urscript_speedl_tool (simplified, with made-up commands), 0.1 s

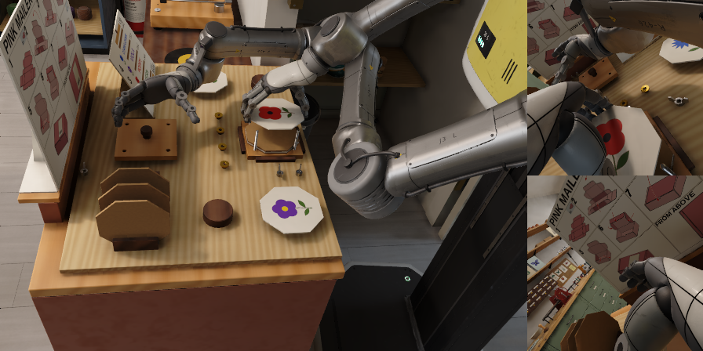R -151 590 764, 13 11 -99, -99 0 -13, 104, tips 7 -26 126, 25 127 125, 7 128 126, -12 129 122. L 99 641 886, 0 100 2, 99 0 14, 104, tips 8 17 129, 25 -120 131, 6 -119 131, -11 -119 128. Base. Camera 735, 8 69 72, 99 -11 0

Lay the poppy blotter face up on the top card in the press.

right: speedl(in_tool([0.000, 0.000, 0.000, 0.00, 0.00, 0.00]), a=5)
right: rq_move(0)
right: set_thumb([0.000, 0.000, 0.000])
right: set_index([0.000, 0.000, 0.000])
right: set_middle([0.000, 0.000, 0.000])
right: set_ring([0.000, 0.000, 0.000])
left: speedl(in_tool([0.000, 0.000, 0.000, 0.00, 0.00, 0.00]), a=5)
left: rq_move(0)
left: set_thumb([0.000, 0.000, 0.000])
left: set_index([0.000, 0.000, 0.000])
left: set_middle([0.000, 0.000, 0.000])
left: set_ring([0.000, 0.000, 0.000])
set_base([0.000, 0.000, 0.00])
